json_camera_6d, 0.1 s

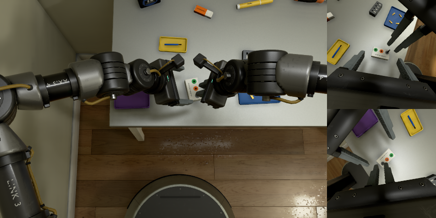R 109 -54 860, -32 8 94, 34 -92 19, 16. L 58 -68 874, 61 2 79, 23 95 -20, 92. Camera 931, 1 -20 -98
{"right": {"position": [0.109, -0.054, 0.860], "rotation": [-0.883, -0.387, -0.267, 0.344, -0.919, 0.194], "gripper": 0.016}, "left": {"position": [0.058, -0.068, 0.874], "rotation": [0.758, -0.304, -0.577, 0.228, 0.953, -0.202], "gripper": 0.092}}

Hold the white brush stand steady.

{"right": {"position": [0.108, -0.053, 0.865], "rotation": [-0.887, -0.367, -0.282, 0.323, -0.927, 0.191], "gripper": 0.016}, "left": {"position": [0.060, -0.066, 0.881], "rotation": [0.759, -0.273, -0.591, 0.196, 0.962, -0.192], "gripper": 0.092}}
